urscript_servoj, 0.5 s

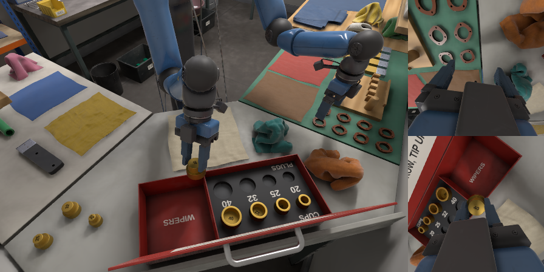R joints 16 18 115 -15 -112 48, 527 -400 151, 25 -33 -91, -93 -33 -14, 38. L joints -12 39 74 0 -113 12, 630 100 106, 0 0 -100, 0 -100 0, 94. Torso joints 615. Base. Camera 782 -570 625, -50 40 -77, 64 77 -2
servoj([0.2762, 0.3188, 2.0005, -0.2701, -1.9593, 0.8321]) # right
rq_move(151) # right
servoj([-0.2069, 0.6740, 1.2996, -0.0007, -1.9737, 0.2068]) # left
rq_move(0) # left
set_torso([0.615])
set_base([0.000, 0.000, 0.0000])

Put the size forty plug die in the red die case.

servoj([0.1700, 0.4771, 1.7198, -0.2751, -1.9522, 1.0382]) # right
rq_move(255) # right
servoj([-0.2072, 0.6732, 1.3017, -0.0003, -1.9749, 0.2071]) # left
set_base([0.000, 0.000, -0.0001])
